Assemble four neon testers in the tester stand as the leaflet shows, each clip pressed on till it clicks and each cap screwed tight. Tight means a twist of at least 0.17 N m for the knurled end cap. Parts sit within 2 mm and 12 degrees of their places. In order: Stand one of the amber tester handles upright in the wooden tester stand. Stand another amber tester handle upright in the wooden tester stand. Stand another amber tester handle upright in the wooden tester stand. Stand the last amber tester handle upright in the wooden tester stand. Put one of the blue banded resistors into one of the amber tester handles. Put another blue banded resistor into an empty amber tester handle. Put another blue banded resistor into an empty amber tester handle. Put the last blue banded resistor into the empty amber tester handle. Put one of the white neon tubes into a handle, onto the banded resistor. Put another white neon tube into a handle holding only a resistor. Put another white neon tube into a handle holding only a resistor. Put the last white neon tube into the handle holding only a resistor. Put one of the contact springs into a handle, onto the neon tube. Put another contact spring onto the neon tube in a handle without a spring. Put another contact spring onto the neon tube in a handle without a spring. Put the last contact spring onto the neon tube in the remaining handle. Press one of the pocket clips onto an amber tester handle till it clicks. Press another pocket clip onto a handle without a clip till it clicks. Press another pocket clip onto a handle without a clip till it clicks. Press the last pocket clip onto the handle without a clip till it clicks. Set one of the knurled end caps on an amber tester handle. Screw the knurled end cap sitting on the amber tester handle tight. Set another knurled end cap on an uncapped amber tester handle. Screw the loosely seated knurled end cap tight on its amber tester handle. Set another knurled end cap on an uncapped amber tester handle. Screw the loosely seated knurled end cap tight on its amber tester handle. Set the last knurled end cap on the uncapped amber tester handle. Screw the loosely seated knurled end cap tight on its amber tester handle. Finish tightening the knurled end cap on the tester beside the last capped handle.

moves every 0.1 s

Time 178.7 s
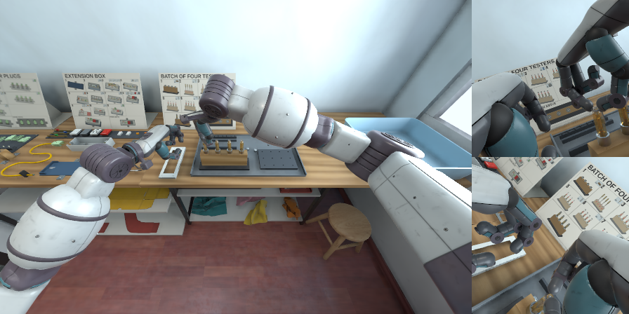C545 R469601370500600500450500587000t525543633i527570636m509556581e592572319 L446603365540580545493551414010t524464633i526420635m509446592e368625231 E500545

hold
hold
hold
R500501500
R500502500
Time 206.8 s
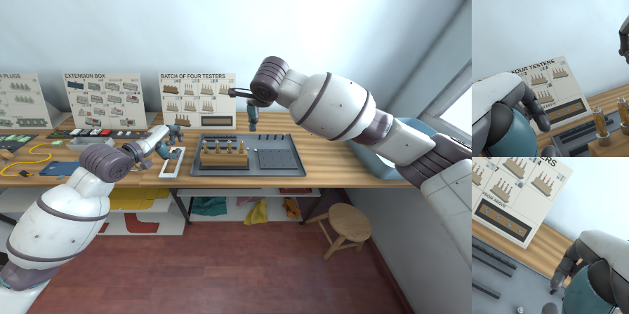C545 R518593387498600500508500600011t525536633i526581636m509554593e617567308 L446603365540580545493551414010t524464633i526420635m509446592e368625232 E500545

R546504530500531498500
R545513527500528499500
R545521525500526499500e501505498
R545524525500525499500e500505498
R545526525500525499500e498507499
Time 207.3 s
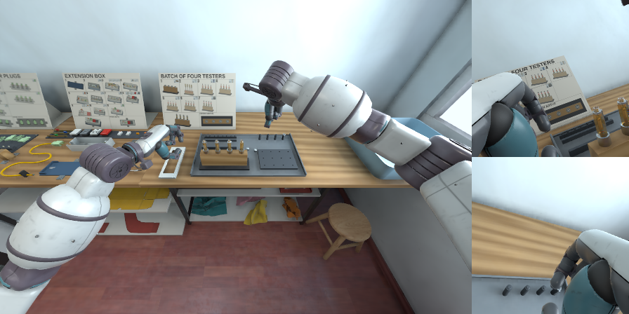C545 R541601401498600500553501585011t525536633i526581636m509554593e617568308 L446603365540580545493551414010t524464633i526420635m509446592e368626232 E500545

R544527524500525499500e496508500
R544527524500525499500
R543526524501524499500
R536527520501520499500
R527528514500514498500
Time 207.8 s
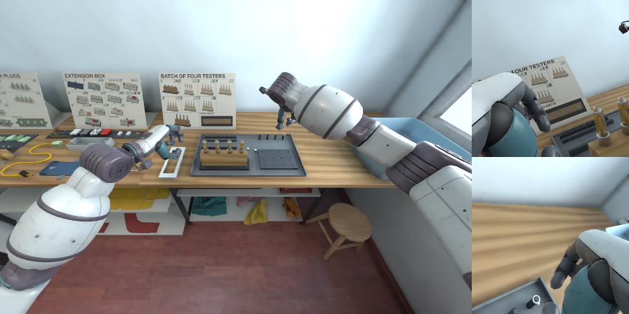C545 R561614412499600500581501558011t525536633i526581636m509554593e614573308 L446603365540580545493551414010t524464633i526420635m509446592e368625231 E500545

R515525508500508499500
R505518503e498505500
R500510500
hold
R500501500
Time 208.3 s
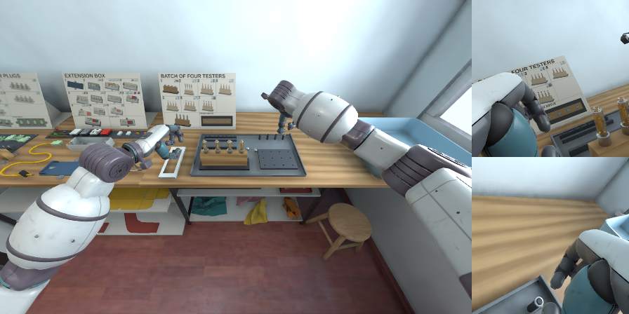C545 R564620414500600500584500554011t525536633i526581636m509554593e613575308 L446603365540580545493551414010t524464633i526420635m509446592e368625232 E500545

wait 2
R500505502
R499510504
R499514504500500499500
R499513504
R500511502
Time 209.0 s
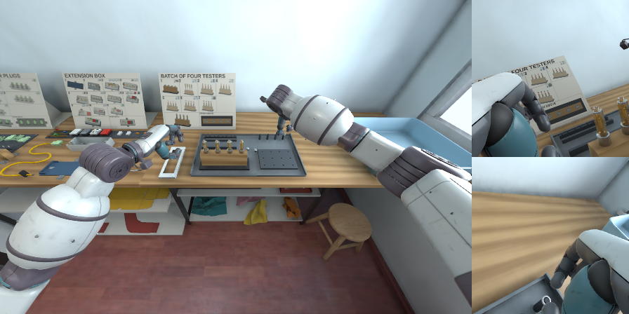C545 R563625415500600500584500554011t525536633i526581636m509554593e611577308 L446603365540580545493551414010t524464633i526420635m509446592e368625231 E500545

R500509501
hold
R500502500
hold
hold
Ri500496500
